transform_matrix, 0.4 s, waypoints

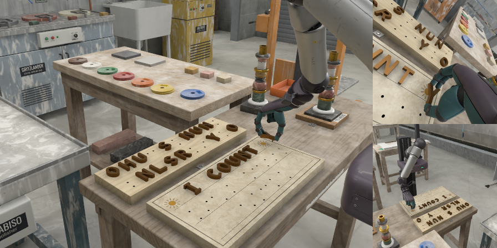R 530 -204 73, 1 0 -100, 100 8 1, 41, tips 15 18 124, 24 74 125, 6 74 125, -10 43 56, -22 42 51. Base. Camera -52 713 601, 66 -62 -43, -68 -73 1
matrix: -0.083 0.997 0.007 0.530 0.997 0.083 -0.003 -0.204 -0.003 0.006 -1.000 0.073; gripper: 0.041; thumb: 0.015 0.018 0.124; index: 0.024 0.074 0.125; middle: 0.006 0.074 0.125; ring: -0.010 0.043 0.056; little: -0.022 0.042 0.051
base: 0.000 0.000 0.000

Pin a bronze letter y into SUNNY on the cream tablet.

matrix: -0.083 0.997 0.002 0.478 0.997 0.083 -0.001 -0.205 -0.001 0.001 -1.000 0.066; gripper: 0.026; thumb: 0.016 0.030 0.122; index: 0.023 0.068 0.124; middle: 0.006 0.068 0.123; ring: -0.010 0.042 0.056
